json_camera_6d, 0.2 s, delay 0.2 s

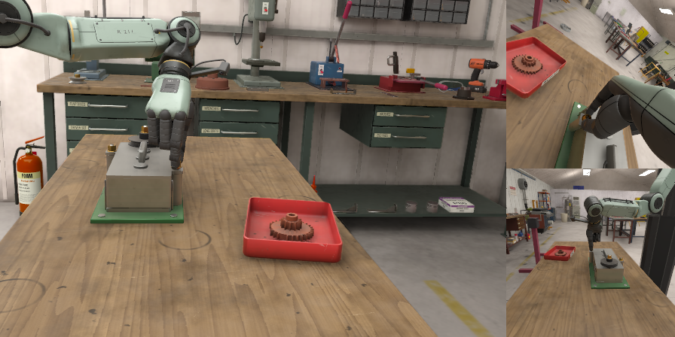R -154 -21 1021, -6 96 26, -6 26 -96, 3, tips 21 41 149, 21 71 151, 8 54 76, -13 52 67. Base. Camera 364, 6 -96 -26
{"arm": {"position": [-0.154, -0.021, 1.021], "rotation": [0.997, 0.069, -0.045, -0.062, 0.259, -0.964], "gripper": 0.003, "thumb": [0.021, 0.041, 0.149], "index": [0.021, 0.071, 0.151], "middle": [0.008, 0.054, 0.076], "ring": [-0.013, 0.052, 0.067]}, "base": [0.000, 0.000, 0.000]}

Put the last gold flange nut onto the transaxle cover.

{"arm": {"position": [-0.154, -0.020, 1.022], "rotation": [0.977, 0.000, 0.211, 0.203, 0.268, -0.942], "gripper": 0.005, "thumb": [0.021, 0.039, 0.148], "index": [0.021, 0.072, 0.151], "middle": [0.008, 0.054, 0.077], "ring": [-0.013, 0.052, 0.067]}, "base": [0.000, 0.000, 0.000]}
